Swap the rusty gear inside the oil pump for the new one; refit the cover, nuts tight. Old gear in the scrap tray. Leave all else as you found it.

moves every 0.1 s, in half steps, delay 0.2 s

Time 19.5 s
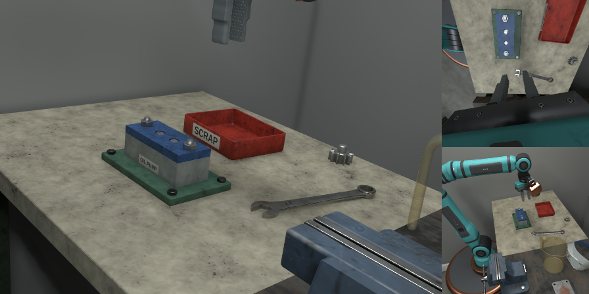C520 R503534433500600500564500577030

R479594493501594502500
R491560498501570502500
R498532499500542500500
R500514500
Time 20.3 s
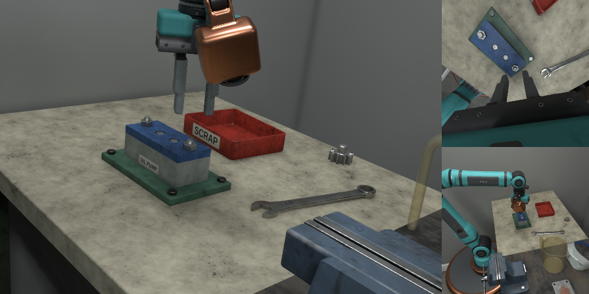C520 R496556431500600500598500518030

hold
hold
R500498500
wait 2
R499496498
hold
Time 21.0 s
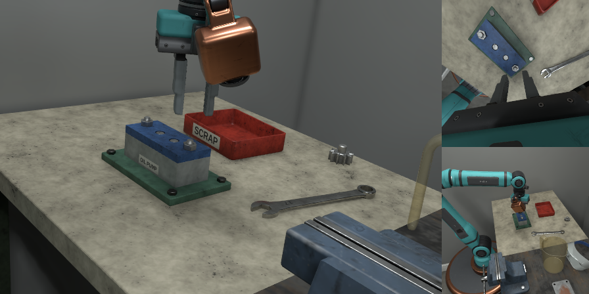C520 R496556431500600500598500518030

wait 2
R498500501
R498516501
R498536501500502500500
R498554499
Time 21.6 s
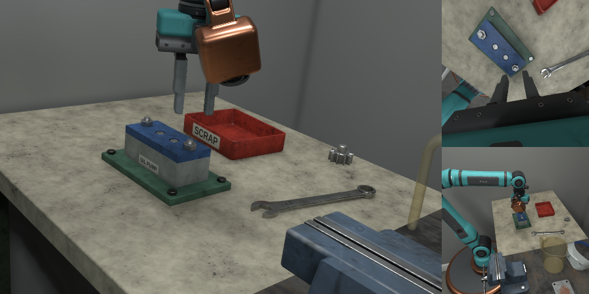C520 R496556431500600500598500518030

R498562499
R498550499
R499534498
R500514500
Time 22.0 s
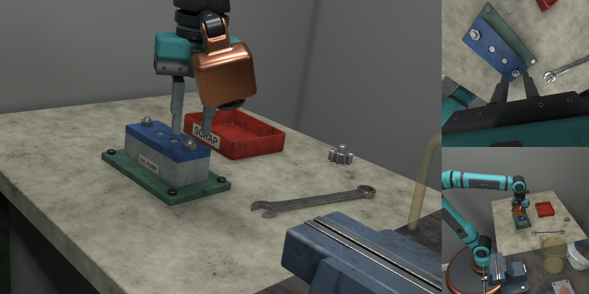C520 R496565431500600500598500517030

hold
hold
hold
hold
hold
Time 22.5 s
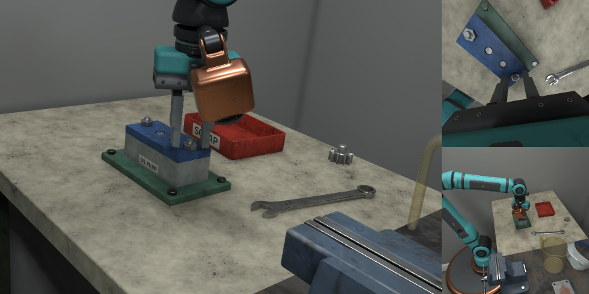C520 R496568431500600500598500517030

R498498499
hold
hold
hold
R499500498
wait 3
R498498499500500500470
hold
hold
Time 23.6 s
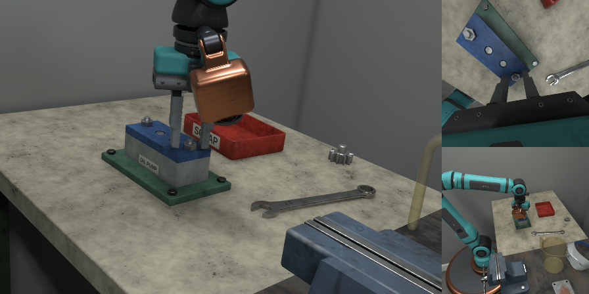C520 R496568431500600500598500517030

hold
R498498499500498500500
R498498499500484500500
R498498499500464500500
R498498501500426500500
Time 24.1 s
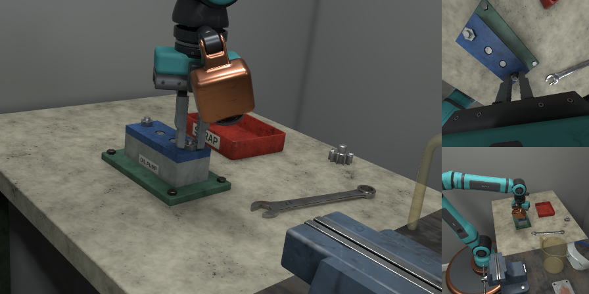C520 R496568431500600500598500518016

R498498501500394500500
R498498499500370500500
R496498499500362500500
R496498499500360500500
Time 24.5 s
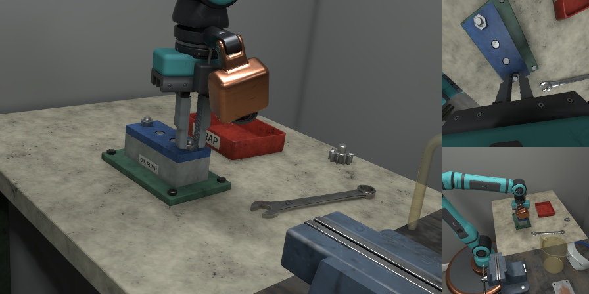C520 R496568431500600500587500549016

R496498499500360500500
R496498499500360500500
R496498499500360500500
R496498499500360500500
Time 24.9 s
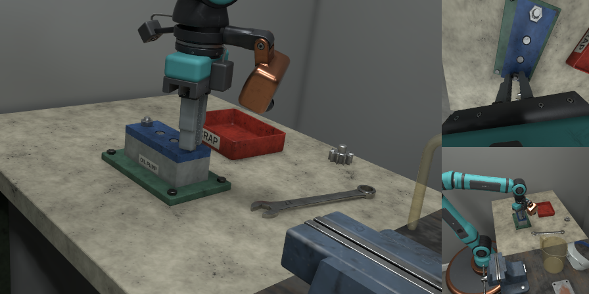C520 R496568431500600500526500597016

R496498499501360502500
R495498497499360502500
R497498497499360502500
R497498497498360501500
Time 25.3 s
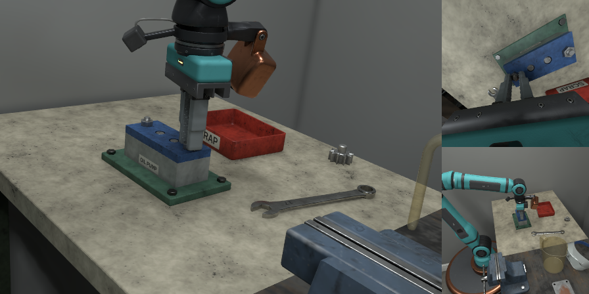C520 R496568431501600500448500585016

R497498497500360500500
R497498497500360500500
R497498497498360501500
R497498497498360501500
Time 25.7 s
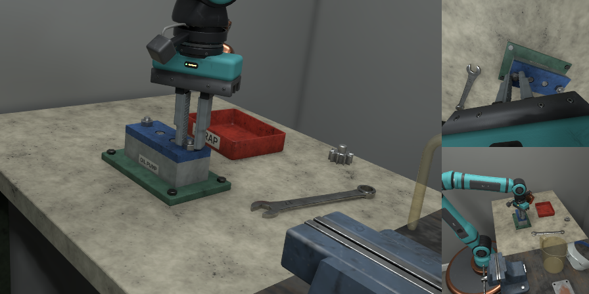C520 R496568431501600500401501511016

R497498497498360501500
R497498497498360501500
R497498497498360501500
R499498498498360501500
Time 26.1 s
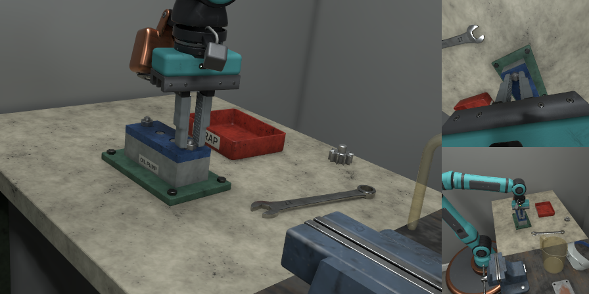C520 R496568431501600501417501444016

R499500498498358501500
R499500498498362501500
R499500498498386501500
R499500498500416500500
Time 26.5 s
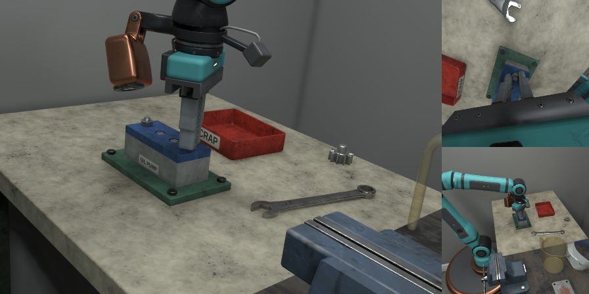C520 R496568431500600501484501401016

R499500498500452500500
hold
hold
hold
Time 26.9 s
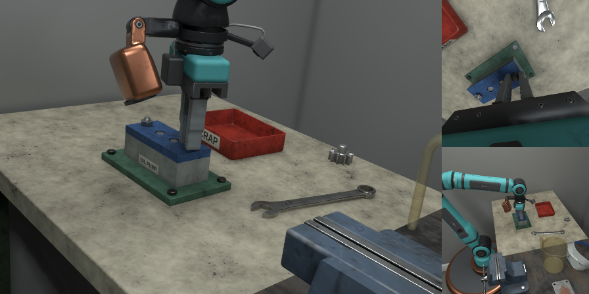C520 R496568431499600500540500408016

hold
R498500499499516498511
R499500498499538498500
R498498499500576500500
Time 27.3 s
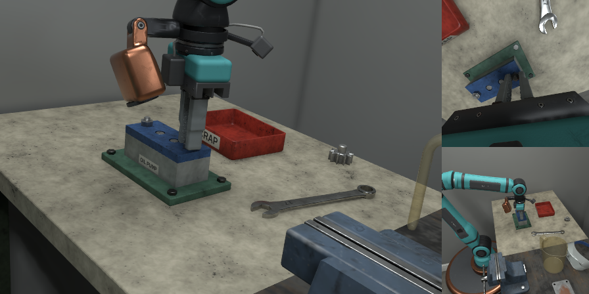C520 R496568431500600500540500408027

R500498500500608500500
R500498500500632500500
R500498500500640500500
R498498499500642500500
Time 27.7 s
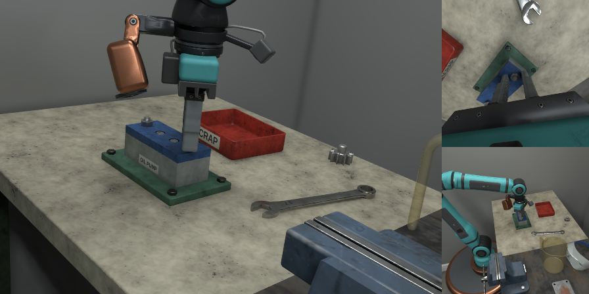C520 R496568431500600500498500400027

R498498499500640500500
R498498499500640500500
R499498498502642499500
R499498498502642499500
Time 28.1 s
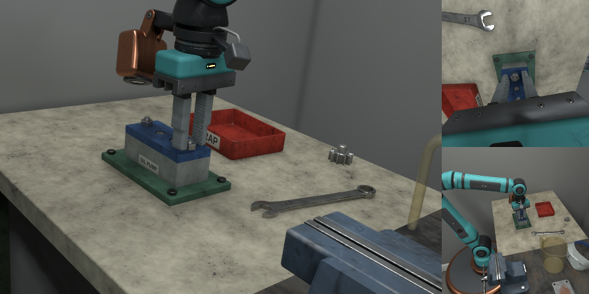C520 R496568431500600499425499433027

R499498498502642499500
R498498501500640500500
R498498501500640500500
R498498501500642500500
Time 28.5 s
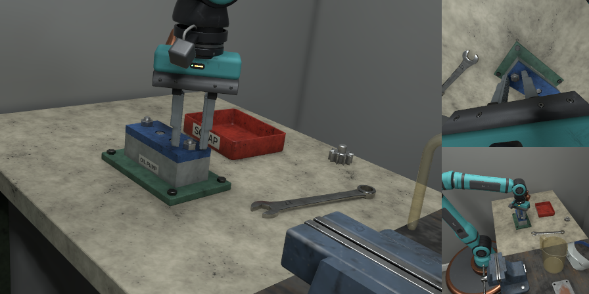C520 R496568431500600500400500510027

R499498498499642498500
R499498498499642498500
R499498498500640500500
R498498501500640500500
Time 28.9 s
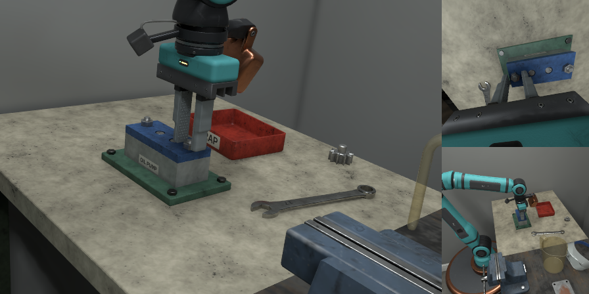C520 R496568431500600500439500580027

R498498501500642500500
R498500501500642500500
R499500498500642500500
R499498498500640500500
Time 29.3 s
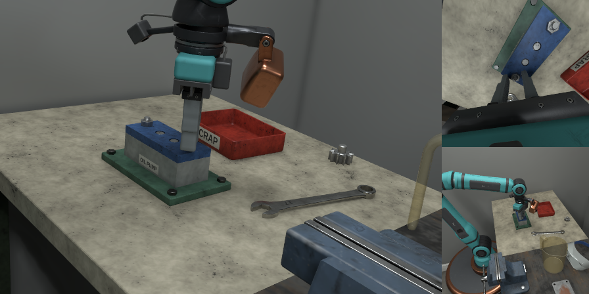C520 R496568431500600500527500596027

R499498498498640501500
R498498499498642501500
R498498501500636500500
R498498501500612500500
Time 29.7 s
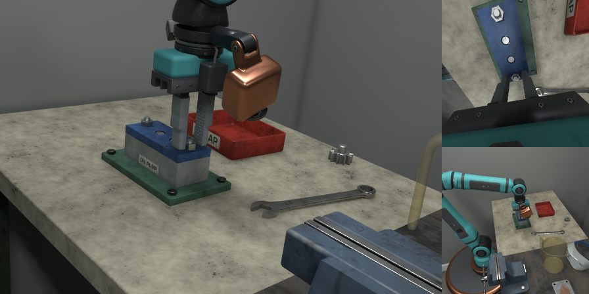C520 R496568431500600500584500555027

R500498500500580500500
R499498498500546500500
hold
hold
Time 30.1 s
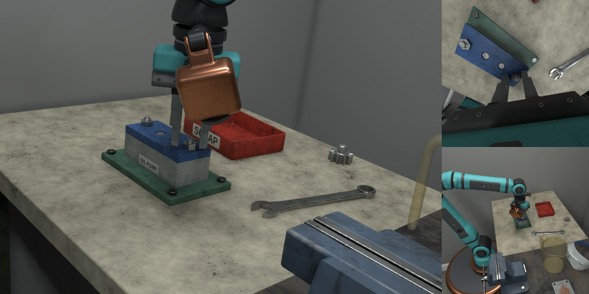C520 R496568431500600500600500495027

hold
hold
R500500500500482500473
R500500500500462500500
R500500500500424500500
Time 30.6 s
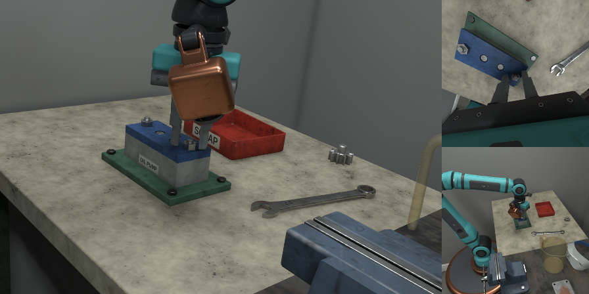C520 R496568431500600500600500491026

R498498501500392500500
R498498499500370500500
R498498499500360500500
R498498499500358500500
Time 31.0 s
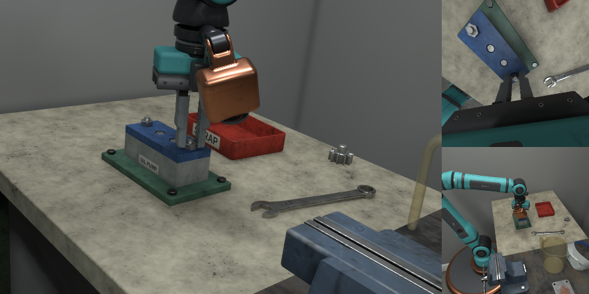C520 R496568431500600500594500534016

R498498499500358500500
R498498499500360500500
R498500499500360500500
R498500499500358500500
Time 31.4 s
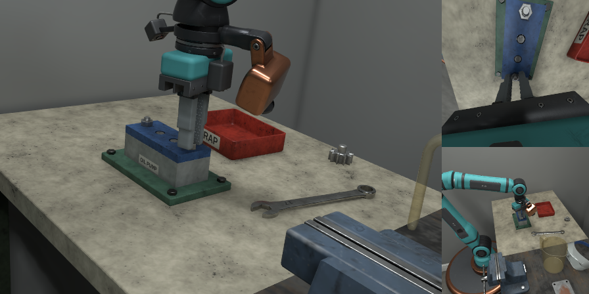C520 R496568431500600500539500592016

R498500499500358500500
R498500499500358500500
R498500499500360500500
R498500499500358500500
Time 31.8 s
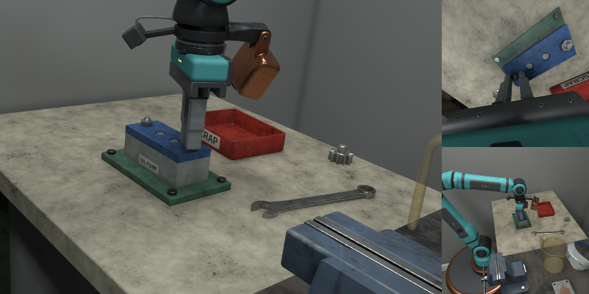C520 R496568431500600500459500591016

R498500499500358500500
R498500499500358500500
R498500499500360500500
R498500499498360501500
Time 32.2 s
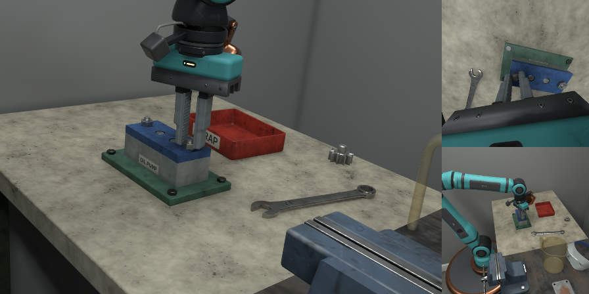C520 R496568431500600500405500532016

R498500499498358501500
R498500499498358501500
R498500499499358502500
R499500498499360502500
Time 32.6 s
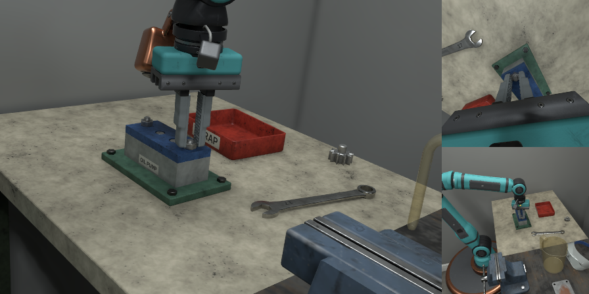C520 R496568431501600500412501452016

R499500498498358501500
R499500498500358500500
R499500498500364500500
R499500498500388500500
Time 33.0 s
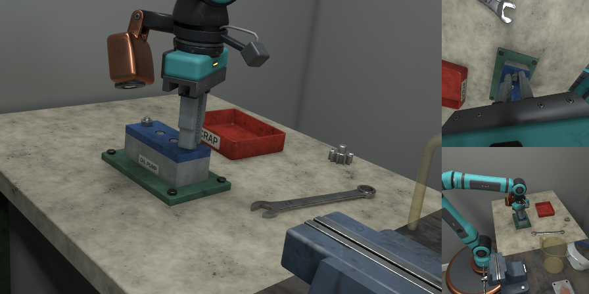C520 R496568431500600500475500403016

R499500498500420500500
R499500498500454500500
hold
hold
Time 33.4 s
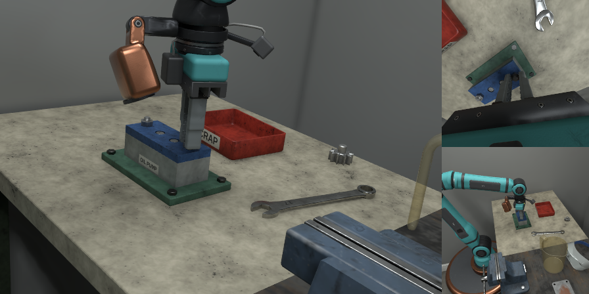C520 R496568431500600500539500408016

hold
hold
R499500498500518500511
R499500498500538500500
R499500498500576500500
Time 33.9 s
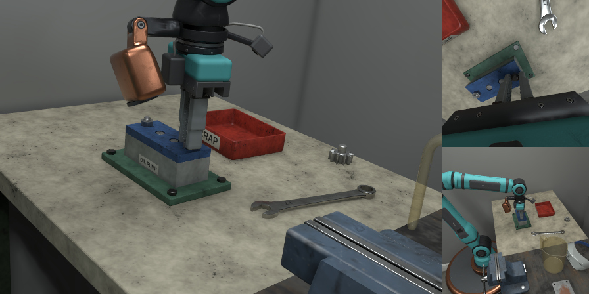C520 R496568431500600500542500409016

R498498501500608500500
R498498501500632500500
R498498501500640500500
R499498498500642500500
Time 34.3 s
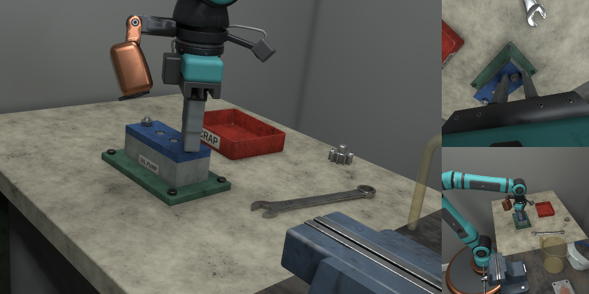C520 R496568431500600500508500400027

R499498498500642500500
R499498498500642500500
R498498499500640500500
R498498499500640500500
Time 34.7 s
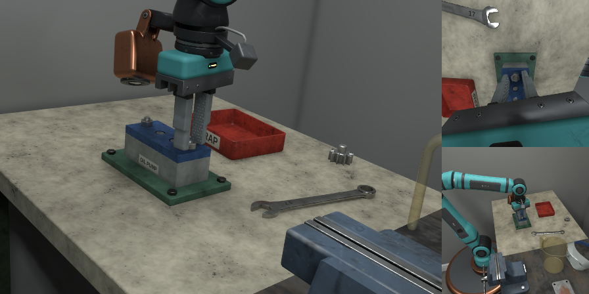C520 R496568431500600500433500426027

R498498501500640500500
R500498500500642500500
R500500500499642498500
R499500498499642498500
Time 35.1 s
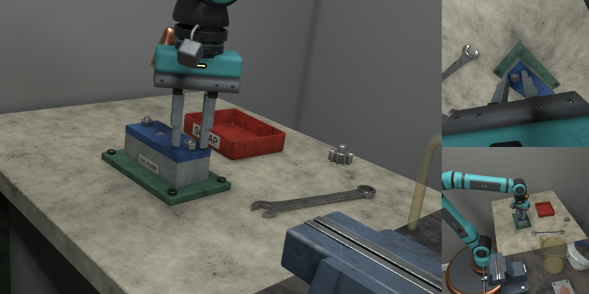C520 R496568431499600500400499499027

R498498499499642498500
R498498499502640499500
R498498499500640500500
R499498498500640500500
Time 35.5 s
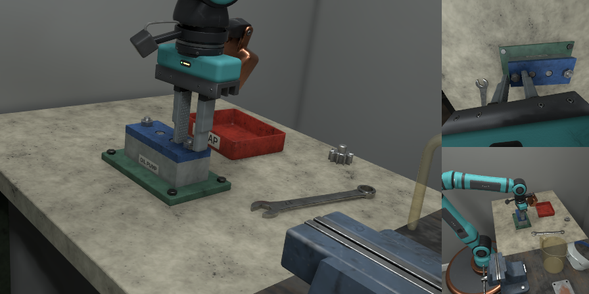C520 R496568431500600500439500580027

R500498500500642500500
R500498500499642498500
R498498501499642498500
R498498499498642501500
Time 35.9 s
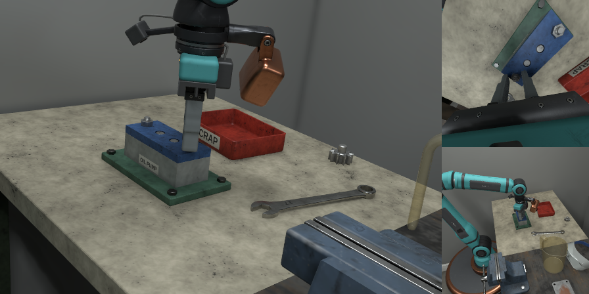C520 R496568431499600500506500600027

R498498499500642500500
R499498498500640500500
R500498500500636500500
R500498500500612500500
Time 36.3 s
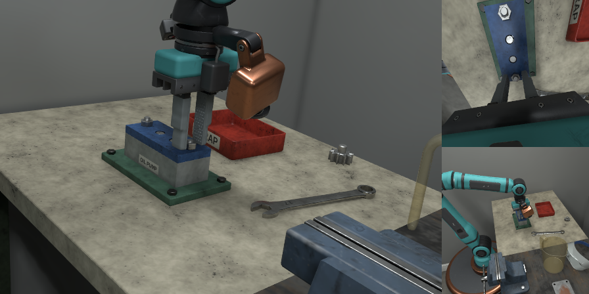C520 R496568431500600500578500563027

R500500500500582500500
R498500499500544500500
hold
hold
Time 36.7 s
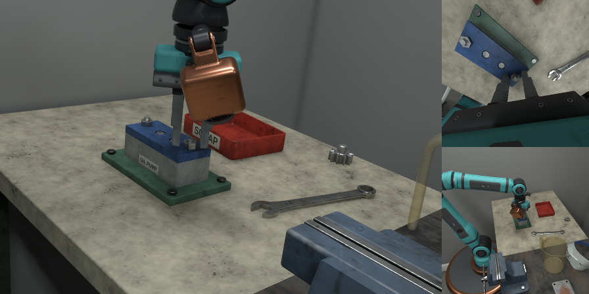C520 R496568431500600500600500499027

hold
R500498500500484500473
R500498500500462500500
R500498500500424500500
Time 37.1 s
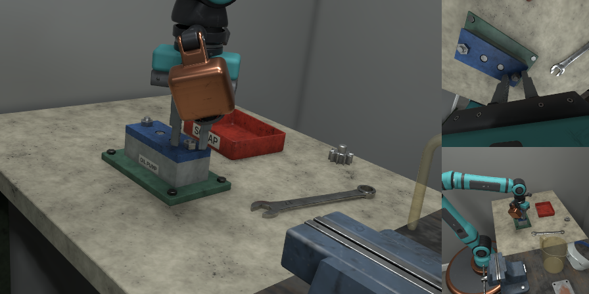C520 R496568431500600500600500491025

R498498501500392500500
R498498501500370500500
R498498501500362500500
R498498501500360500500
